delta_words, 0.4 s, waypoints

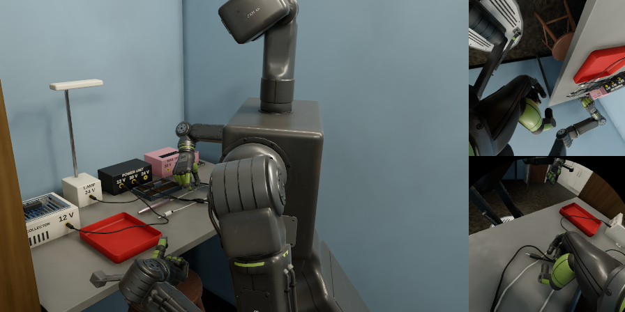R -128 579 1267, 29 95 -9, -26 -1 -96, 12, tips 18 28 107, 18 66 108, 6 44 75, -10 40 66, -22 39 59. L -146 526 805, 6 -19 98, -15 -97 -18, 14, tips 17 -27 106, 17 -67 107, 7 -44 74, -10 -41 66, -22 -39 59. Base. Camera 624, 1 33 94, 100 -2 0

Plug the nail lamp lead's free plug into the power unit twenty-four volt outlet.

R right 18 down 12 near 4 ccw 1 open 1t500500500i500500500m500500500r500500501l500500500 L right 0 open 1t500501500i500500500m500500500r500500500l500500500 B500500500
